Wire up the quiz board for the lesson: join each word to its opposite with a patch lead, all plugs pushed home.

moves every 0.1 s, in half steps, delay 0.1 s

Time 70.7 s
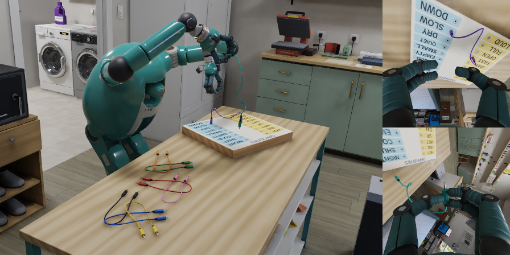C521 R545571639576553536535418546006t500487630i512510631m488510631e443582594 L537626696523596487551500586029t500524630i512478631m488478630e556584769

R478514588t500514491i500488493m500488493 L481558429495526493500
R481524580 L488570440493526493500
R483530568t500515490i500487492 L497578449493524493500
R488538549 L500582458493522493500
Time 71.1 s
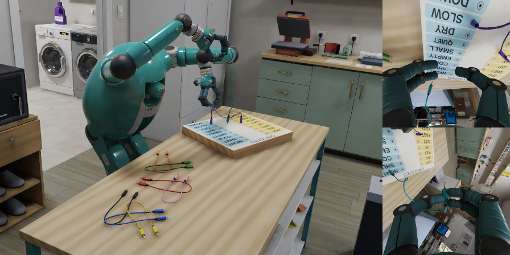C521 R540574659577553536535418546005t500487630i512510631m488510631e445580595 L533639679524595478567500574029t500524630i512478631m488478630e556591757

R495542524t500516489m500487492 L497576461495518495500
R499540506 L494558469497512496500
R500536500 L495538479498506498500
R500528498 L497522490498502500500
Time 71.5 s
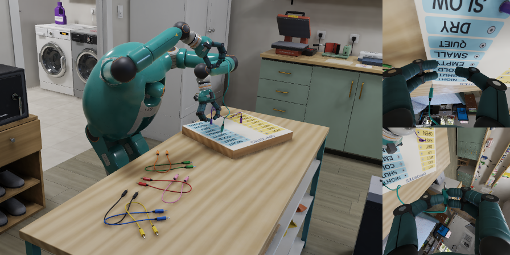C521 R539582664577553537535418545005t500487630i512510631m488510631e445582595 L533654671525593473575499566029t500524630i512478631m488478630e555601753

R500518500
R500508500
hold
hold
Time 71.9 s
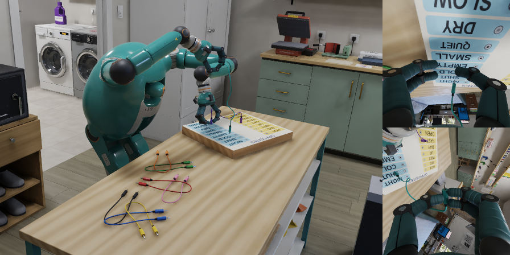C521 R539586664577553537535418546005t500487630i512510631m488510631e444584594 L533656670524593472576500565029t500524630i512478631m488478630e555603752

hold
R500500500
hold
hold
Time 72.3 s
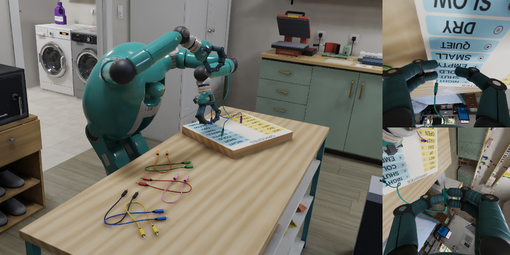C521 R539586664576553537535418545005t500487630i512510631m488510631e444584594 L533656670524593472576500565029t500524630i512478631m488478630e555603752

hold
hold
L500498500
hold
